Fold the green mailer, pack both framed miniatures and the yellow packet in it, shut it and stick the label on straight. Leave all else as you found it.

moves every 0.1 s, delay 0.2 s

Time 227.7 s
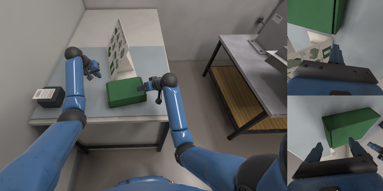C553 R501658380454577545413472460085e543647283 L433654403523592531405529486000e431619309

L540506497
L533506498500500502500
L524507499500500502500
L516508499499499501500
L508511499
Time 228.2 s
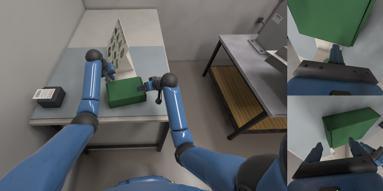C553 R501658380454577545413472460085e542647283 L453658402519593530404524485000e441623307

L503514500500500500500
L500513499
L500510499
L499507500
L500508500
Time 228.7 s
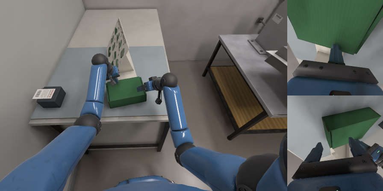C553 R501658380454577545413472460085e543647283 L456664402518594530404523484000e444624306

L500510500
L500512500
hold
hold
hold
R505502513495500500460 L497502498499501499500
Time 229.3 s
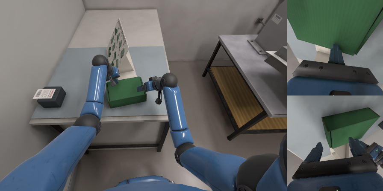C553 R501658381454577545413472460085e542647284 L456665403518593531404524484000e444624307

R510504524489499500460 L494494497500501497500
R514505531486498500460 L488492495501501496500
R516504532485498499500 L482494491501501496500
R515502529486499499500 L473496484501501495500
R513502525488499499460 L467497480501502494500
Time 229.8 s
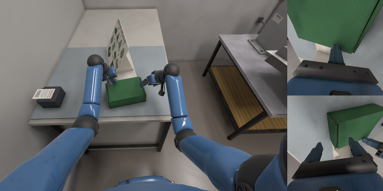C554 R506660390453583531414465463081e543641295 L453663400522592531405528486000e442625303

R509505519490499500460 L466498479502502493500
R504508515493500500460 L469500482502502494500
R498514512496500500460 L476505486501502495500
R494519509499500499472 L484510491500501497500
R490523507 L493520495500500498500
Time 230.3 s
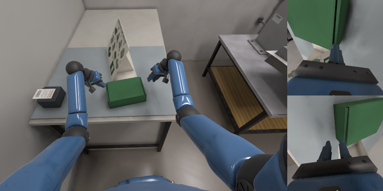C553 R511663402453587514414459469021e545626315 L436662391533588533408538490000e432632297

R488525506 L499526498
R487522504 L502527499
R486517501 L504524501
R487512498 L508517502
R490508497 L511510502
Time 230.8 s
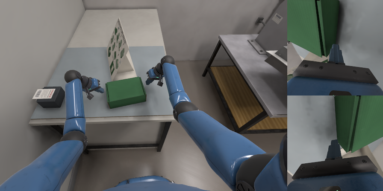C553 R505675405454588513414459469000e542622318 L433674389536587532409541490000e430634293

R493504498 L510504502
R495501498 L506500501
R496499499 L504499501
L503499500
R498499500
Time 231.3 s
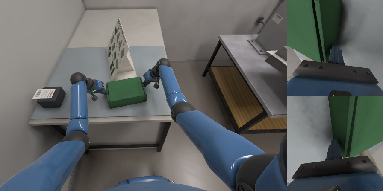C553 R500678405454588513414460469000e539623318 L438678390536588532409541490000e432635293

hold
R498499499500500501500
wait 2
L503499501
R498499499
R497498499501500501500 L503498500502500500500
R497496498503500501500 L503496499503500500500
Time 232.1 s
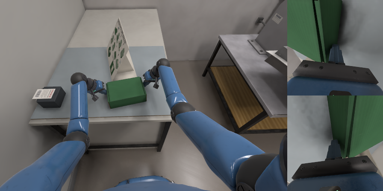C553 R500678405454588513414460469000e539623318 L438678390535588532409540490000e432635292

R498494497506499502500 L504493498506501501500
R498491495509499503500 L504490497509501502500
R499488493512500504500 L505488495512501502500
R500487492514500505500 L505487493514501502500
R500486491515499505500 L506485491516500503500
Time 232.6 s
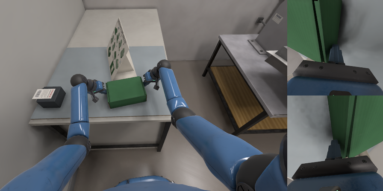C554 R500676404453586521414461466000e540628312 L438676389533586539408539493000e433638288

R500485489517499505500 L506484490518500503500
R500484487518499505500 L506484489519501504500
R500485486518499506500 L506484488519501504500
R500487486518499506500 L506485487519501504500
R501488485518500505500 L506487487518501503500
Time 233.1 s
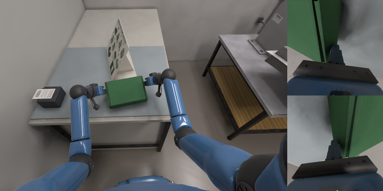C553 R501669399447572544417467455000e543641295 L439669384527572563405532504000e437647271

R501490485516500505500 L507489487517501503500
R501492486514499504500 L506490488515501503500
R500494488512499504500 L505492489513501503500
R500495490510499503500 L505494491511501502500
R499497493507499502500 L505496494507501501500
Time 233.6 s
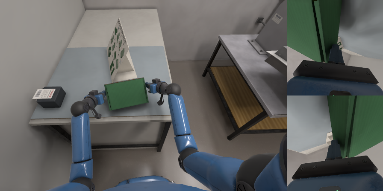C553 R503663392443551564419476446000e546650277 L441663377523551583403523513000e440652252

R499498495504499501500 L504497497504501500500
L503498499
L503499500501500500500
R497500499
hold
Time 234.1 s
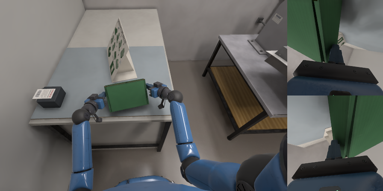C553 R504661389441541570420481443000e547651270 L442661374522542588403519515000e441653245

hold
R498499497502499501500 L503498498503501500500
R499498494505499502500 L504497496506501500500
R499497491508499503500 L505496492509502501500
R500497488511499503500 L506495489511502503500
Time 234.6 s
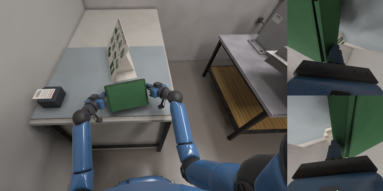C553 R504661389441540570420481443000e547651269 L442661374521541589403518515000e442653244

R500497486512499503500 L506495488512501503500
R501498486512499503500 L507496488512501502500
R500499489509499503500 L506497491510501502500
R499500493505499502500 L505499494507501501500
R498500496502499500500
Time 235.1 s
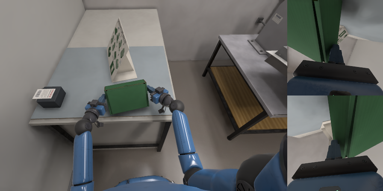C553 R505659383439522576421489440000e549653259 L443659368520523595402510518000e443654234

R498501498
R498501500498499500500 L503499502499501500500
R497501501497499500500 L502499503497501499500
R496502504495499499500 L502500506495501498500
R495502507492499498500 L501501508493501498500
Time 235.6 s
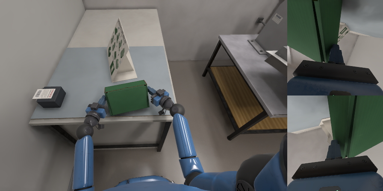C553 R505659382439517578421491440000e549653257 L443659367520518596402508519000e444653231

R495503510489498497500 L501502511490501497500
R494504512487498497500 L500503514487501497500
R493506513485499497500 L499504516485501496500
R493507514483499496500 L499505517483501495500
R493509515481499496500 L499507517482501495500
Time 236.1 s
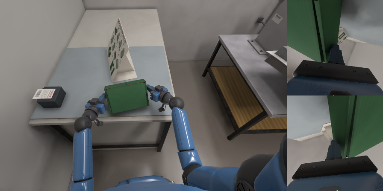C553 R504660387440532573421485441000e548652265 L442660371521533592402514517000e442654239

R493510516480500496500 L498509517481500495500
R493512516479500495500 L498511517480500494500
R493513515479499495500 L499512517480501494500
R494514514479499496500 L499513515480501495500
R494514512480499496500 L499514514481501495500
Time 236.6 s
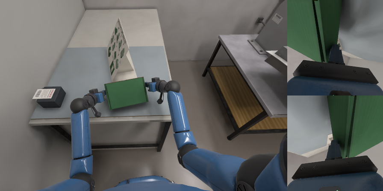C553 R502665395444560558418472449000e545647284 L440665380525560576404527509000e439651260

R494514510481499496500 L500514512482500494500
R495514508483499496500 L500514510483500495500
R495512507484500497500 L501512508484501496500
R496511505486500497500 L501511506486501496500
R496509504488500498500 L502509505489500496500
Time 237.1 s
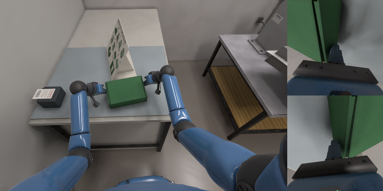C553 R500673402450580532416463461000e542635305 L438673387531580551407537498000e435643280

R497507502490500498500 L502507503491500497500
R497504500494499499500 L502504502494501498500
R498501499496499500500 L502502500496500498500
R501499500 L499500498
R506498501 L495498496
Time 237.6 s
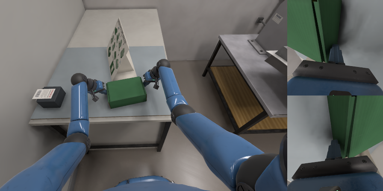C553 R500678404454587515414460468000e539624316 L438678390534588534409540491000e432636291

R512491502 L490490496
R517483500 L488481496
R517476495502500500500 L492472499500499502500
R515472490503500501500 L498468501499499503500
R514469487504499501500 L503467504499499503500
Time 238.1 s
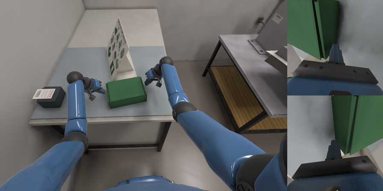C553 R505675405453588513414459469000e542623318 L434674388535588533409541490000e431635292

R514469487504499501500 L508471505499499503500
R512473488503500501500 L516480508499499503500
R509478490502500501500 L523489512499499504500
R506487495 L532497516499499505500
L539501518499499505500
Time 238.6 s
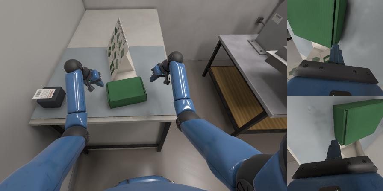C553 R512660399452586519415460466000e545630311 L436659390530590532407536487000e432631297

L540502518499499505500
L535502516499499505500
R499500499501500500500 L529501512499499504500
R499499499 L522501509499499503500
L512500505
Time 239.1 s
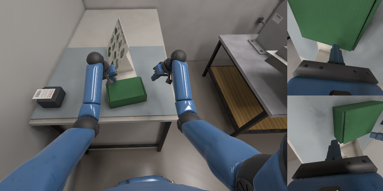C553 R513656397452585520415460465000e546631310 L456659400520593530405526485000e443625304

hold
R500500500
hold
L500500499
hold
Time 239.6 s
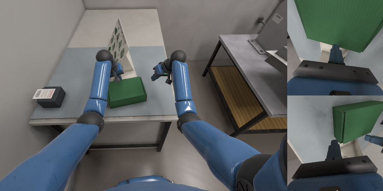C553 R513656397452585521415461465000e546631310 L463659402517594530404523484000e447622307

hold
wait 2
L500506500
L500511501500499500500
L500512500
R501499500 L501510500
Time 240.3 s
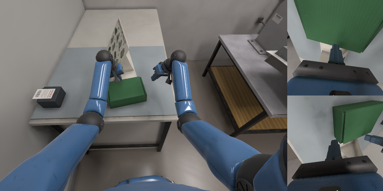C553 R513656397452585521415461465000e546631310 L463660402518594530404523484000e447622307

L501509499
L500508500
L500507500
L500507500
L500506500
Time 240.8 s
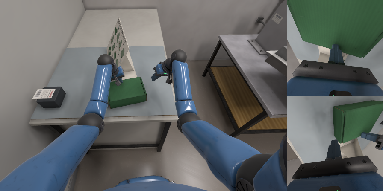C553 R514655398452585521415461465000e546631310 L463666403517594530404523483000e447623306

L500505499
hold
hold
R491492494493505506500 L499487493
R482484489486511512500 L499471486500500500500
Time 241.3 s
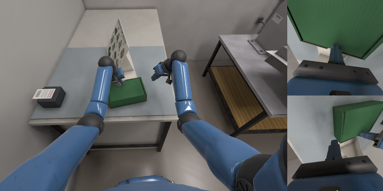C553 R514655398452585521415461465000e546631310 L463668403517594530404523483000e447623306

R479480488483513515500 L501465478504500497500
R479480487483512515500 L504466469508499493500
R479480487483512515500 L506467461510498491500
R479480488483513515500 L508466457510499490500
R479480489483513515500 L508466456510499490500
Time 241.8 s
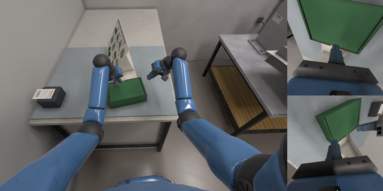C553 R505648393438578511422438491000e546630311 L463655393522591536406529484000e446631298

R481481490485512514500 L508466457511498490500
R489488494491507509500 L509472455511498490500
R496496498497502503500 L509480452511499490500
L509492450511499490500
L509502448511499490500
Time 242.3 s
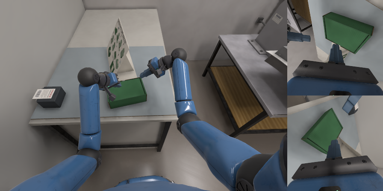C553 R495639388422563507441424525000e546631309 L467638370535576554413548489000e444645277

L509508447511499490500
L509510448511499490500
L508510452510499491500
L506508460508499492500
L504504477
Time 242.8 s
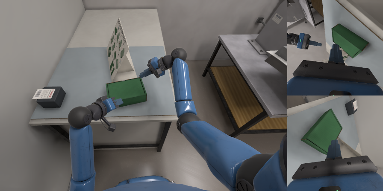C553 R495639388422562507441423525000e546631310 L472639342546556569424565499000e442654238

L501501493501500498500
hold
L500501502500500500500
hold
hold
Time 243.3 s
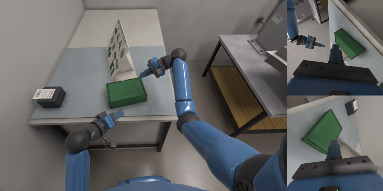C553 R495638388422562507441423525000e546631310 L473641331550547573429571503000e442651218

hold
hold
B501502502
B505507508
B511515515
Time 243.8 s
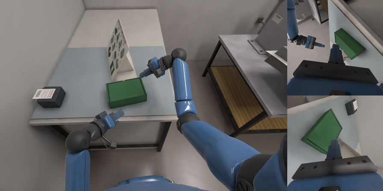C553 R495638388422563507441423525000e546631310 L473641331550547573429570503000e442651218

B517523523
B523530531
R495501502 B527536538
B529540542
B531543545
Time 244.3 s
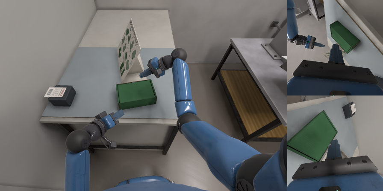C553 R495638388422562507441423525000e544631310 L473641331549547573429570503000e440651219

B532545547
B532546548
B532546548
B531544546
B528540542
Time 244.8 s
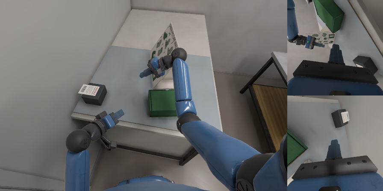C553 R495638388422562507441423525000e545631309 L473641331550547573429570503000e441651218

B525534536
B521528530
B516522523
B511514516
B505507508
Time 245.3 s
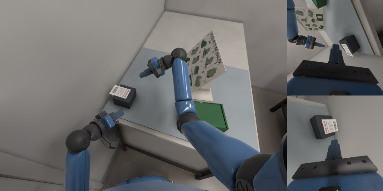C554 R496639387423563507440424525000e547631309 L474641331550547573429571503000e443651217

hold
hold
hold
hold
hold
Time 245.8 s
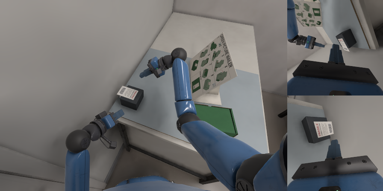C553 R495638388422563507441424525000e546631310 L473641331550547573429570503000e442651218

R496515509 L497514512 B500500500
R494530516 L497527522
R494538521 L498535528
R494541523 L498538530
R493542524 L497539532
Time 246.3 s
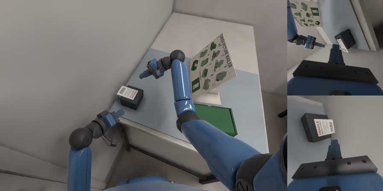C553 R494645391422562507441423525000e546630311 L473647336550547573429570503000e442652220

R493540522 L496540531
R493535514 L497538528
R494531506 L500536525
R495528498 L503531519
R496523492 L504524513
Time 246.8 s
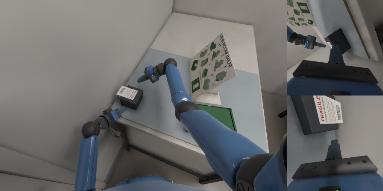C553 R491666402422562506441423525000e544622319 L472668352550547573429571503000e443653230

R498514492 L503513506
R499504497 L501504501
hold
hold
hold
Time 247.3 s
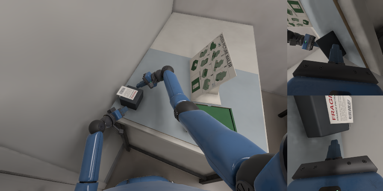C553 R489676400422562507441423525000e542622319 L473679359550547573429570503000e442654236

hold
R498501495 L502501505
R496503491 L504503509
R496503491 L504502509
R497500493 L503500507
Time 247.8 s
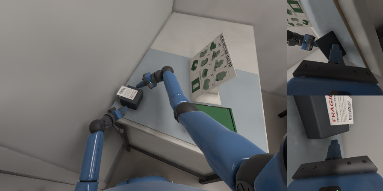C553 R488677399422563507441424525000e542623318 L473679360550547573429570503000e442654237

R498500494 L502500505
R498500495 L502500503
R498500496 L502499503
R499499496 L503499505
hold
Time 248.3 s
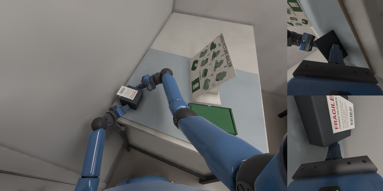C553 R487677396422563507441423525000e542627314 L475680363549547573429570503000e443654240

R498502495
hold
hold
R497501494 L503499507
R496500493 L504498508
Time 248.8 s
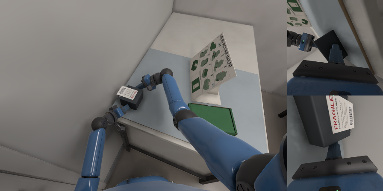C553 R487677396423563509441423525000e542628313 L475680363549547573429570502000e443654241

R496497492 L504494509
R496494492 L504489509
R496489492 L504482509
R496486492 L504476509
R496491490 L504478508
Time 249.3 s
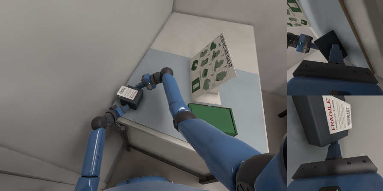C554 R487674396423563510441423525000e542630311 L475679363549549572428570501000e443654240

hold
hold
hold
R495500489
hold
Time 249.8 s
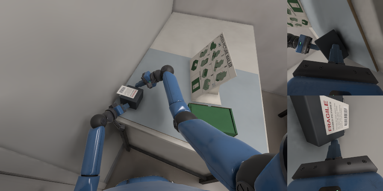C554 R487671396423563510441424525000e542630310 L475676362549550571428570501000e443654241

L503488508
R499500486497496501500 L507489506
R505500483496495502500 L513489502
R514500479495494502500 L522489498
R521501476495492502500 L531488495
R525502474494491503500 L535489493504499499500
